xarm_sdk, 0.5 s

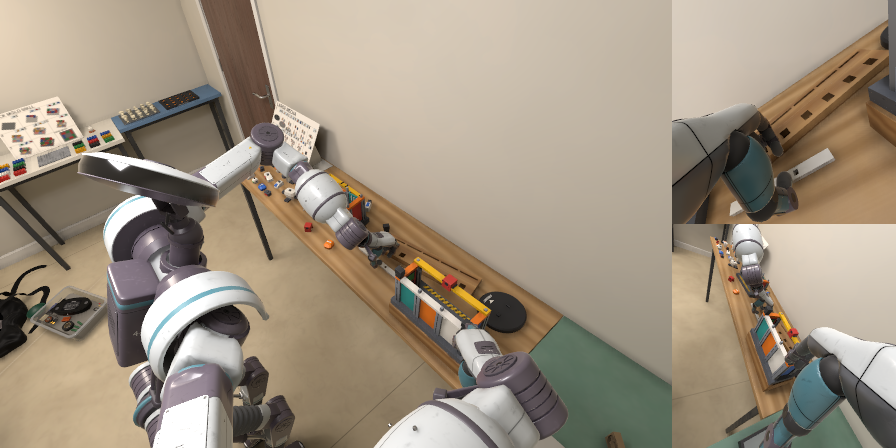R 430 -568 344, 0 0 -100, 71 70 0, 119, tips 21 -14 152, 30 130 154, 6 130 154. L 693 -52 45, 3 1 -100, -100 -1 -3, 15, tips 25 -33 133, 26 -83 135, 9 -54 93. Camera 105 -689 1065, 39 62 -68, 78 -61 -11
right.set_servo_cartesian([430.5, -568.1, 343.7, -180.0, 0.2, 134.8])
right.set_gripper_position(850)
right.move_thumb(21.4, -13.7, 151.9)
right.move_index(29.9, 129.7, 153.6)
right.move_middle(5.8, 130.3, 154.5)
left.set_servo_cartesian([693.3, -51.6, 44.6, -178.1, 0.8, -89.4])
left.set_gripper_position(106)
left.move_thumb(24.5, -33.2, 133.1)
left.move_index(25.7, -82.7, 135.0)
left.move_middle(8.8, -54.2, 93.2)

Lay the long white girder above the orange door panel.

right.set_servo_cartesian([430.3, -568.1, 343.8, -180.0, 0.2, 134.8])
right.move_thumb(21.2, -13.5, 151.9)
right.move_index(30.0, 129.5, 153.6)
right.move_middle(5.7, 130.2, 154.5)
left.set_servo_cartesian([693.4, -51.7, 26.6, -177.9, 0.5, -89.5])
left.set_gripper_position(108)
left.move_index(25.7, -82.1, 135.1)
left.move_middle(8.8, -54.9, 92.7)
